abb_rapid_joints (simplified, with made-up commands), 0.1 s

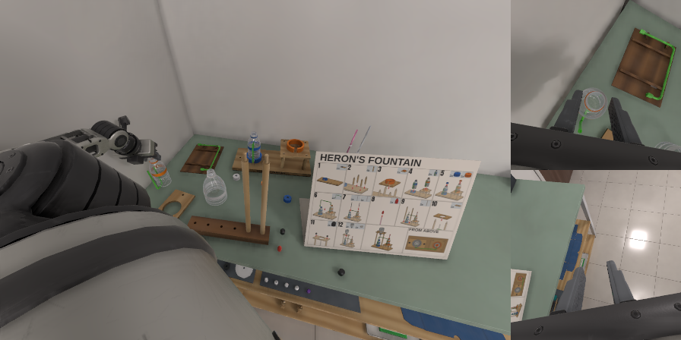R joints 73 102 -45 132 80 -94 63, 338 -446 403, 47 -33 -82, -57 -82 0, 31. L joints 109 132 -118 99 58 -47 31, 194 695 145, 36 44 -82, 77 -64 0, 38. Torso joints 475. Base. Head 45 43. Camera 98 58 572, 51 51 -69, 71 -71 0
T_ROB_R: MoveAbsJ [73.3,102.3,-45.1,131.7,80.0,-93.8,62.9], v10, fine, tool0;
T_ROB_R: g_MoveTo 31.5;
T_ROB_L: MoveAbsJ [108.7,131.7,-118.5,99.4,57.8,-46.9,31.1], v10, fine, tool0;
T_ROB_L: g_MoveTo 38.3;
Set_torso [474.6];
Set_base [0.0,0.0,0.0];
Set_head [45.0,43.4];

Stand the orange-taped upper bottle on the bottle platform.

T_ROB_L: g_MoveTo 35.3;
Set_head [44.8,43.5];
